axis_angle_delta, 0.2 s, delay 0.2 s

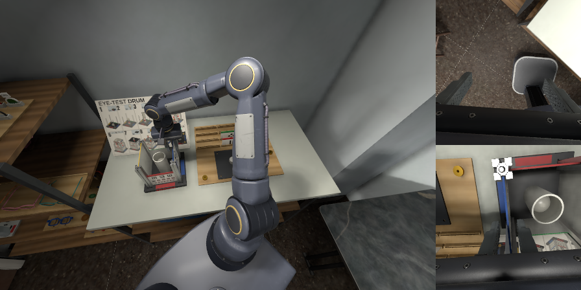R 488 -197 1022, 0 0 -100, 52 85 0, 26. L 424 331 1173, 0 0 -100, 0 -100 0, 110. Base. Head -42 52. Camera 29 -50 1602, 45 -41 -79, -67 -74 0

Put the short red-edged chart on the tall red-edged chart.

right position: -0.7 -2.7 3.0; rotation: 0.01 -0.03 -1.00 4.1
left position: 0.0 0.0 0.0; rotation: 0.07 -1.00 0.01 0.1
base: 0.0 0.0 0.0
